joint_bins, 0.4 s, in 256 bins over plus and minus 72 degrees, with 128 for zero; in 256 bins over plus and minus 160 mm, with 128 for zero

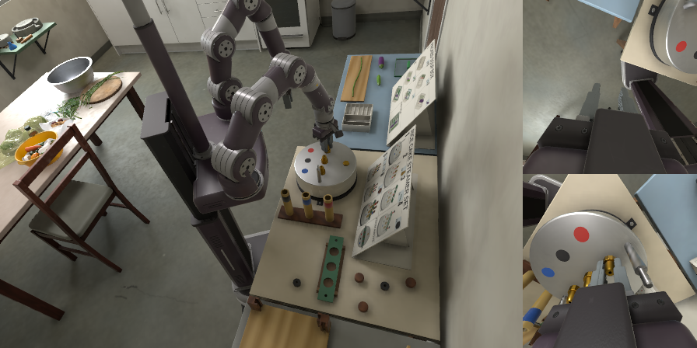R joints -40 46 26 81 -1 27 -80, 393 83 130, 1 -1 -100, 86 52 0, 18. L joints 27 10 32 124 1 14 -46, 291 305 228, 0 -1 -100, -31 -95 1, 36. Torso joints 832. Base. Camera 181 -862 1116, -6 67 -74, 97 -15 -21

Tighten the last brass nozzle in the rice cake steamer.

128 128 129 127 128 129 219 0 128 128 128 128 128 128 128 97 128 128 128 128
